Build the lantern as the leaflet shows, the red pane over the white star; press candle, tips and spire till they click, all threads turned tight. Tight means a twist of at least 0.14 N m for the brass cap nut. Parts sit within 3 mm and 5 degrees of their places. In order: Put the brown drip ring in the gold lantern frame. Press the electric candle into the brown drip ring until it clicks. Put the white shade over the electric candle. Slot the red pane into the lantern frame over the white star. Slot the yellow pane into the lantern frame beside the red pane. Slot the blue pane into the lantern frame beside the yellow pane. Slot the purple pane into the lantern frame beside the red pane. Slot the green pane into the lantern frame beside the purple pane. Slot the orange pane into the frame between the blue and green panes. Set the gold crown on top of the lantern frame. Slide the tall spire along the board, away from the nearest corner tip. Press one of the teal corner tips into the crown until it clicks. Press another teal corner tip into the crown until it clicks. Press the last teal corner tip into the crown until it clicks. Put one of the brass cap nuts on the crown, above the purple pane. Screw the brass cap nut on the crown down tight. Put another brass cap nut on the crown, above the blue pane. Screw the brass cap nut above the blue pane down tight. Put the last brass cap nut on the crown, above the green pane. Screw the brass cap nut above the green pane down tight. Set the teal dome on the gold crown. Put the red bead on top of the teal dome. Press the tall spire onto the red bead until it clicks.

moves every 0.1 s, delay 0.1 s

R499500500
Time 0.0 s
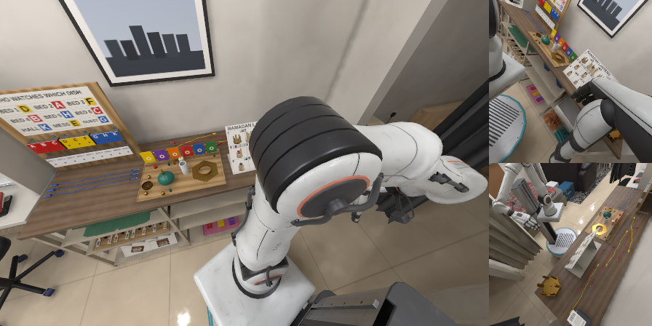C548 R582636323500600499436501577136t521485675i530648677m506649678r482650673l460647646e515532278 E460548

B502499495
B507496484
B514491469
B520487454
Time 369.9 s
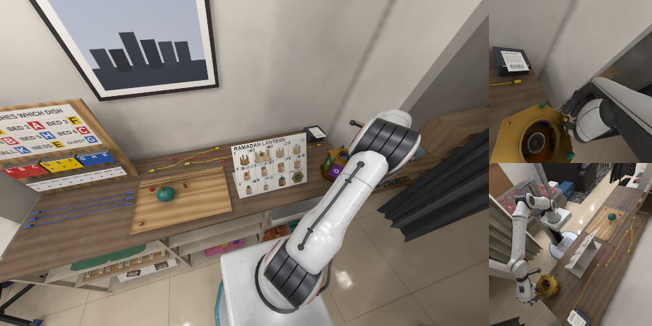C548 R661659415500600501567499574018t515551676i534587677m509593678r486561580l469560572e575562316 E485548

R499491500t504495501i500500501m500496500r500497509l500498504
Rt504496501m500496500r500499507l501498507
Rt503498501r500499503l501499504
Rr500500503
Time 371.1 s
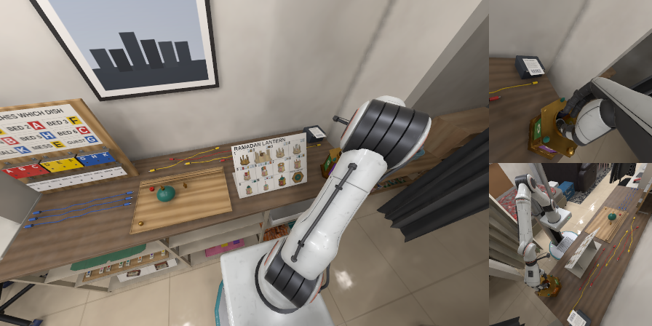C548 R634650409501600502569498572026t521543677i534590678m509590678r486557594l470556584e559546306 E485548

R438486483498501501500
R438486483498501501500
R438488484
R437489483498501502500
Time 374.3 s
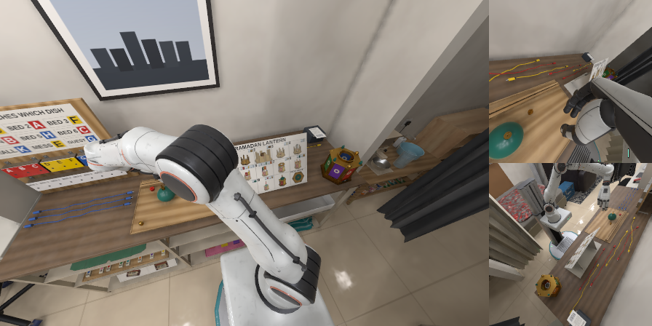C548 R418652358502600500580498560026t521543677i534590678m509590678r486557594l469555584e482550292 E485548

R450525471499501502500
R452529468499501502500
R454532466500501502500
R457534465500501502500
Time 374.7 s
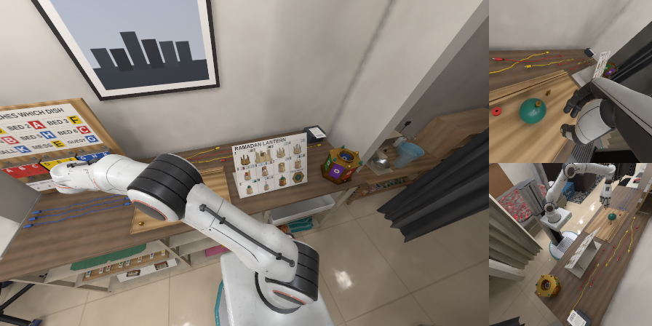C548 R396664346502600501581498558026t521543677i534590678m509590678r486557594l469555584e465565291 E485548

R459534464499501502500
R462534466499501502500
R465534469
R476531478
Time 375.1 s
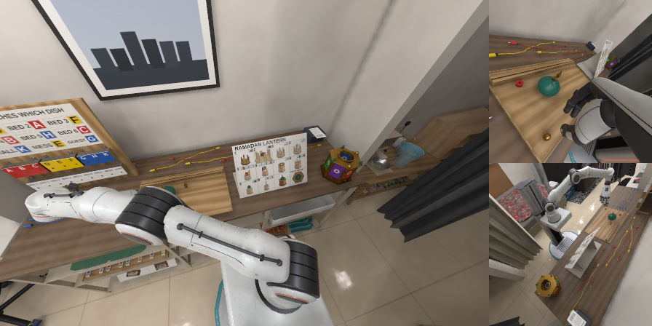C548 R378678331502600501583498556026t521543677i534590678m509590678r486557594l469555584e451584286 E485548

R489526489499500501500
R497515497
hold
hold
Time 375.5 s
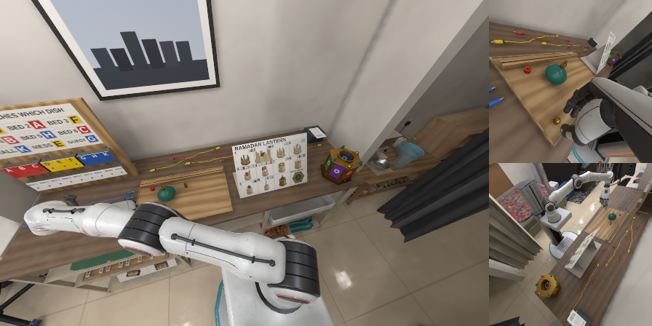C548 R373688327502600501583498556026t521543677i534590678m509590678r486557594l469555584e446598284 E485548

hold
hold
hold
R502499500
R503499500
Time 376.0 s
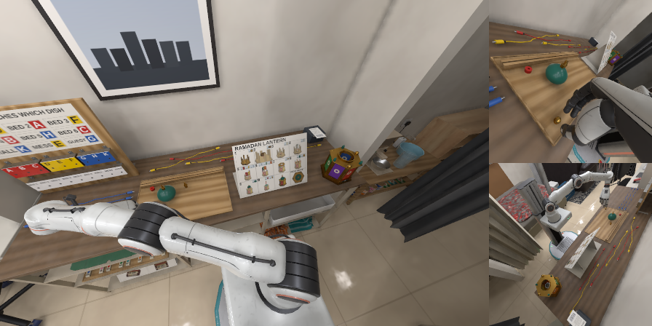C548 R373688327501600500583499556026t521543677i534590678m509590678r486557594l469555584e446597284 E485548

hold
hold
hold
R499510504
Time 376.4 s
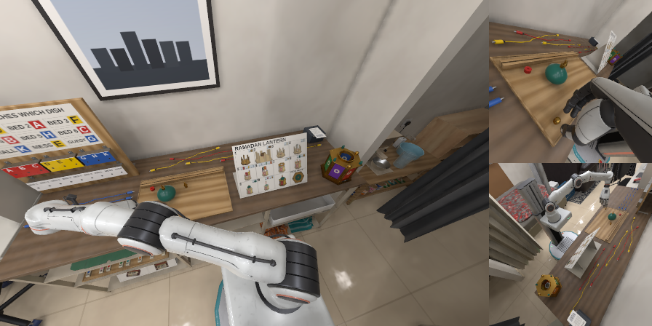C548 R374688327501600500583499556026t521543677i534590678m509590678r486557594l469555584e446596284 E485548

R497519508501500501500t500503500i500496500m500497500
R498522507t500505500i500494500m500495500
R499518503i500494500m500495500
R501511501t500504500i500494500m500495500
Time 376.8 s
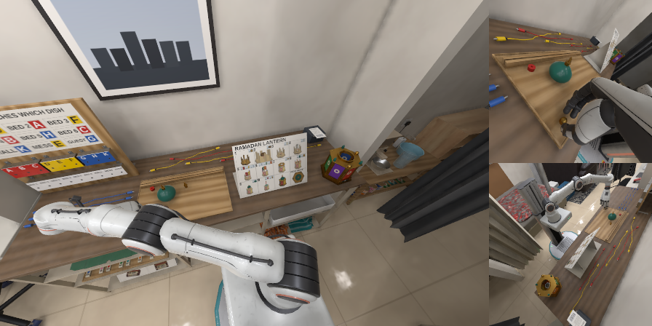C548 R372694329501600501583499556020t521546677i534586678m509587678r486557594l469555584e445602285 E485548

Rt500504500i500494500m500495500
R501500500t501504500i500498499m500495500
Rt501499500m500495500
Rt501506498i499495498m500498498r500500499l501500499
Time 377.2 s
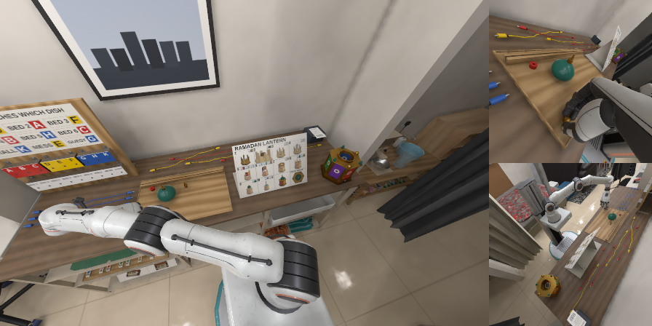C548 R372697330500600501583499556012t520548677i534581679m509582678r486557594l469555584e445604286 E485548

Rt502513496i498491498m500495497r500500496l501501497
Rt502519494i498489497m499493496l501501496
Rr500500496l501501496
R502498500r500500496l501501496
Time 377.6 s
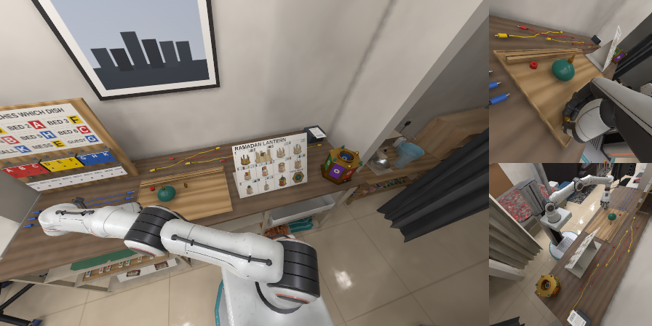C548 R372697330500600501583499556009t520549676i534580678m509580677r486557591l470556581e445604286 E485548

R504487501t503517495m500494497r500500496
R507474503r500501496l500501497
R517468509500499500500r500501496l500501497
R528471516500498500500
